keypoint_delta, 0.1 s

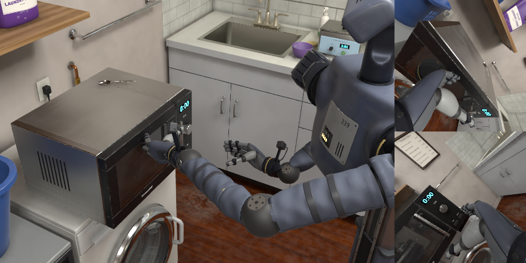R 114 941 1315, -100 5 0, 0 0 100, 96, tips 15 -13 123, 21 106 124, 4 106 125, -13 107 122, -28 105 102. L -99 780 1195, 10 10 99, 94 -33 -7, 96, tips 15 12 123, 21 -105 124, 4 -106 125, -13 -107 122, -28 -104 102. Camera 1913, 0 54 84, 100 -1 0

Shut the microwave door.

R500500500t500500500i500500500m500500500r500500500l500499500 L495501503500498500500498501t500500500i500500500
